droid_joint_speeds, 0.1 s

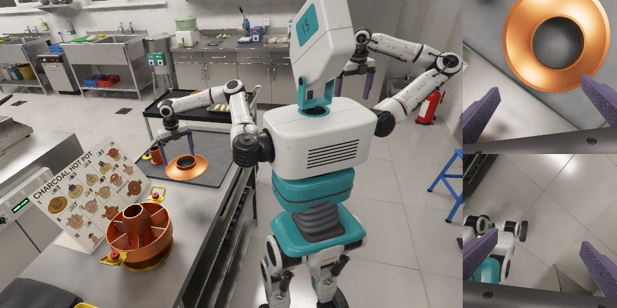R joints -16 115 54 118 -50 106 -131, 299 -309 329, 0 0 -100, 0 -100 0, 128. L joints 105 -12 106 90 74 78 -58, 446 472 114, 0 0 -100, 28 -96 0, 126. Torso joints 379. Base. Camera -675 431 859, 81 -15 -57, -24 -97 -8

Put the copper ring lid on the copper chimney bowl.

[0.00, -0.01, 0.00, 0.00, 0.00, 0.00, 0.00, 0.00, -0.24, -0.02, 0.10, -0.57, 0.09, -0.05, 0.56, 0.02, 0.000, 0.000, 0.000, 0.00]
